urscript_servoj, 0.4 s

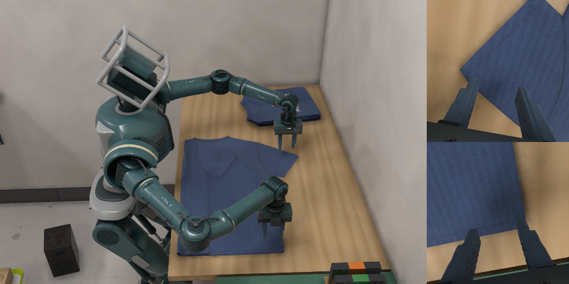R joints 73 50 -73 89 -100 93 -53, 506 -282 873, 0 2 -100, 100 1 0, 44. L joints 91 21 -101 50 -82 82 -61, 616 196 876, -1 0 -100, -100 -1 1, 44. Torso joints 347. Base. Camera 334 -1374 2079, -1 80 -60, 100 -1 -3
servoj([1.2766, 0.8686, -1.2744, 1.5603, -1.7449, 1.6291, -0.9191]) # right
rq_move(152) # right
servoj([1.5851, 0.3665, -1.7635, 0.8732, -1.4316, 1.4391, -1.0667]) # left
rq_move(153) # left
set_torso([0.347])
set_base([0.000, 0.000, 0.0000])

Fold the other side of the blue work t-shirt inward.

servoj([1.2137, 0.8565, -1.3020, 1.5047, -1.7971, 1.5446, -0.9593]) # right
servoj([1.5011, 0.2934, -1.7675, 0.7019, -1.4455, 1.3804, -1.1594]) # left
